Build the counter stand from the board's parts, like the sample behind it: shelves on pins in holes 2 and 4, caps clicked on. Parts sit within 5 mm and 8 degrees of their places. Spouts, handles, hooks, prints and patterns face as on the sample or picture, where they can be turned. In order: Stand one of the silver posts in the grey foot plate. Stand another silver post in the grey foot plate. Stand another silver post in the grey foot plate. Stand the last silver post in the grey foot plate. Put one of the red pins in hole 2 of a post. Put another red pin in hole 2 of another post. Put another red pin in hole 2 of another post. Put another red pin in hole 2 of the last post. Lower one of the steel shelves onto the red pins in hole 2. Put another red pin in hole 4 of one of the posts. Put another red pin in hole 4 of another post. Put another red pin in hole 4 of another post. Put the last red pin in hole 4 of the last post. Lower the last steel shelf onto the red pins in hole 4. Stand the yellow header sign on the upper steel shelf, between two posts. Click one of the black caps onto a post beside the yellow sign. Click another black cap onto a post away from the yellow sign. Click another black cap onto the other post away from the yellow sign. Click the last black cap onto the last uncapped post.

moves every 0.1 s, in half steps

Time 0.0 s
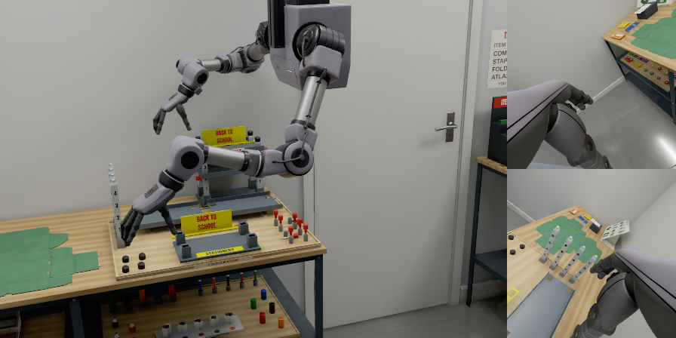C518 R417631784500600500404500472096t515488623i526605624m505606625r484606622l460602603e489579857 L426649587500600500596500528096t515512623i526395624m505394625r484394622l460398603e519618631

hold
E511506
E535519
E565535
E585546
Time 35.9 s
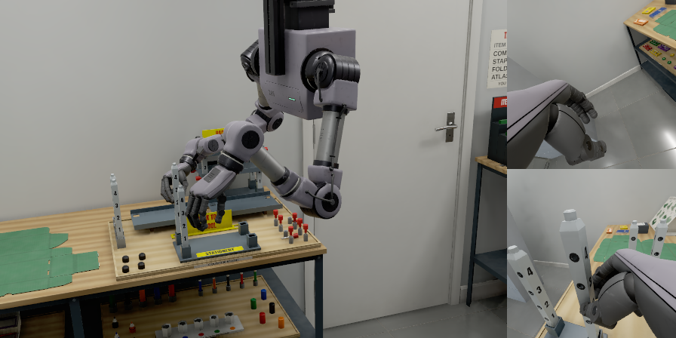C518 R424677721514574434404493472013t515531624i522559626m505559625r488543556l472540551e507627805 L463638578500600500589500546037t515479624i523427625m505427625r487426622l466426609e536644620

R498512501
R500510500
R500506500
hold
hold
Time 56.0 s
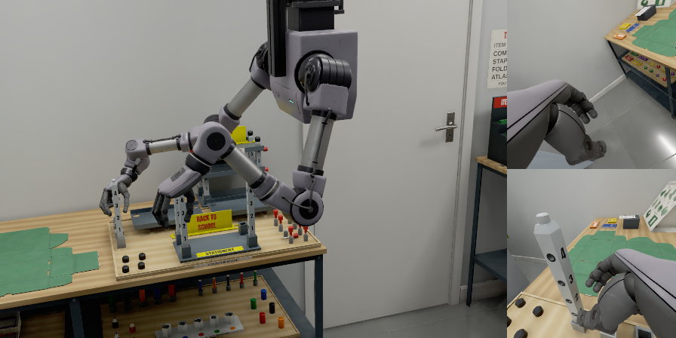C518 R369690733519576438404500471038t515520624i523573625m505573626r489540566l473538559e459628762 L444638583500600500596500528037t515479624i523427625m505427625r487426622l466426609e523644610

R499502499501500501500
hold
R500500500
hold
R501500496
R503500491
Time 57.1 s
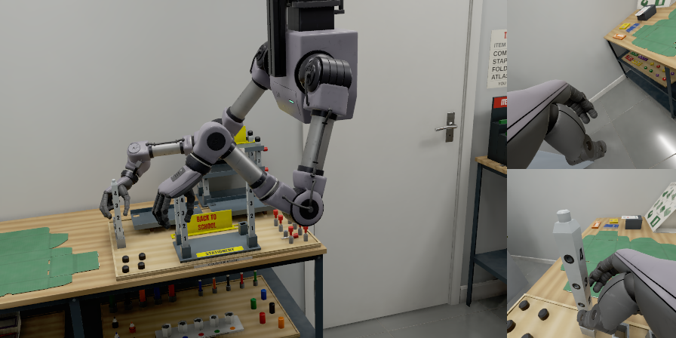C518 R370691727518577438404500472038t515520624i523573625m505573626r489540566l473538559e462632760 L444638583500600500596500528037t515479624i523427625m505427625r487426622l466426609e523644610

R501498490i499495500
R501500496t500504500i499494500m500494500
Rt500504500i499494500m500494500
Ri499494500m500494500
Rt500504500i499494500m500494500
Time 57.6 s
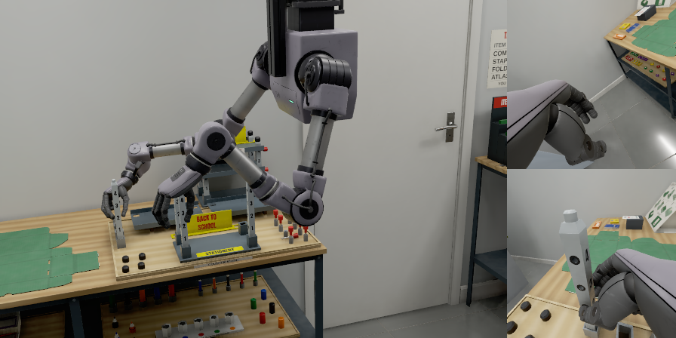C518 R370691726518577438404500472023t515527624i522564626m505564626r489540566l473538559e463632759 L444638583500600500596500528037t515479624i523427625m505427625r487426622l466426609e523644610

Rt500504500i499494500m500494500
Rt500499500i499494499m500494499
Rt501508498m500495498
Rt502524492i499490496m500490495r500500498l500500498
R500498500t504538483i499484493m500485491r500500497
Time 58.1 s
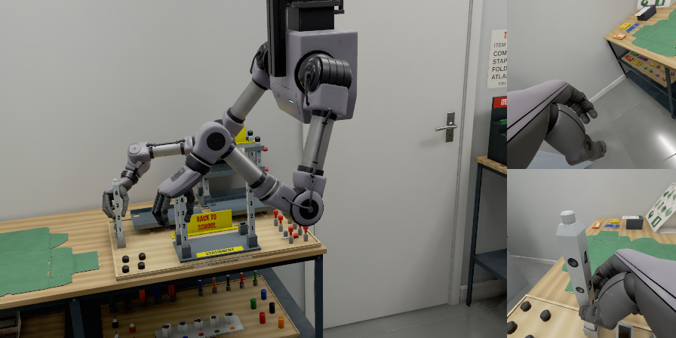C518 R370691726518577438404500472015t515528624i521559626m505559626r489540565l473538559e463632759 L444638583500600500596500528037t515479624i523427625m505427625r487426622l466426609e523644610

R500494500t505539482i499482492m500483490l500500497
R500486500t506538482i498480491m500481489r500500497
R500474500t506537483r500500497l500500498
R500462500l500500498
R501452501m500481490r500500497l500500498
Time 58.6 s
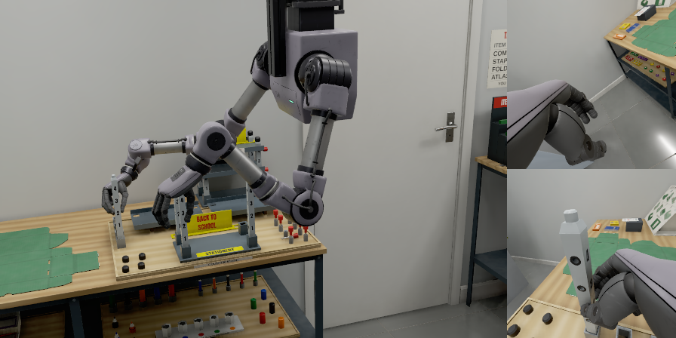C518 R370685725517577438404500472014t514530624i521559625m505559625r489540561l473538555e465633761 L444638583500600500596500528037t515479624i523427625m505427625r487426622l466426609e523644609

R502446507500498500500
R506450522500498503500r500501497l500501498
R511454538500496506500
R520462560500494508500
R524468577498492511500t507538482r500501499l500501499
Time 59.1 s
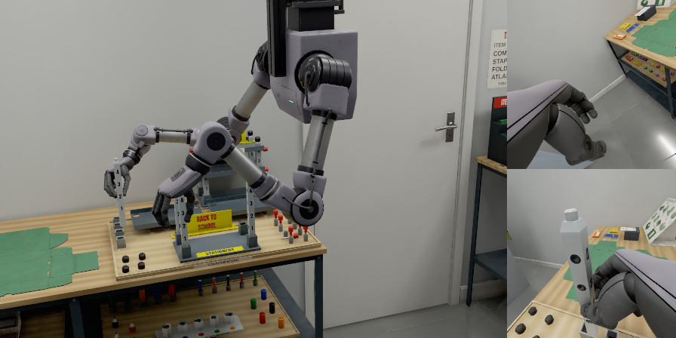C518 R373672734516578439405496470014t514530624i521559625m505559625r488541557l473539552e470632773 L444638583500600500596500528037t515479624i523427625m505427625r487426622l466426609e523644609

R527474588498492514500
R528474590498492514500
R526478580498492511500r500501499l500501499
R520480566498494511500
R513488545499496507500
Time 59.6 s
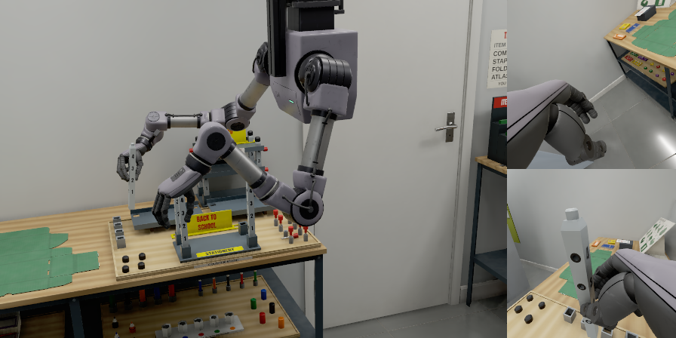C518 R380666756510578439408483463013t514530624i521559625m505559625r488543556l472540551e477622794 L444638583500600500596500528037t515479624i523427625m505427625r487426622l466426609e523644609

R508494524499498504500
R503496511
hold
R500500500
hold
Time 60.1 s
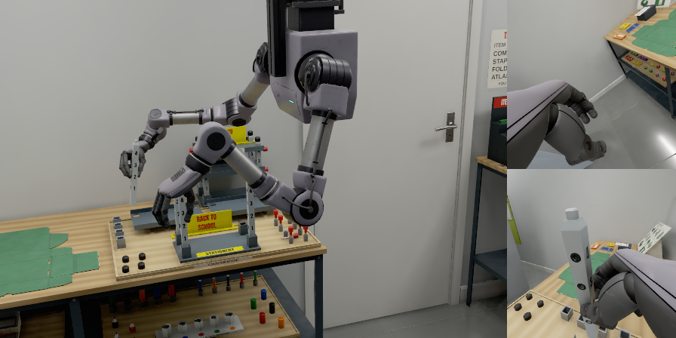C518 R381665759509578439409481463013t514530624i521559625m505559625r488543556l472540551e478620797 L444638583500600500596500528037t515479624i523427625m505427625r487426622l466426609e523644609

hold
hold
B498502500
B492506500
B484512500
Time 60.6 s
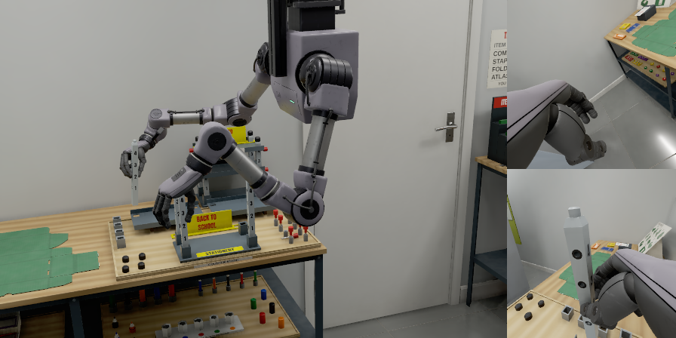C518 R382665758509578439409481463013t515531624i521559625m505558625r488543556l472540551e479620797 L445638582500600500596500528037t515479624i523427625m505427625r487426622l466426609e524644609

B476519500
B469525500
B463530499
B458534499
B454537499
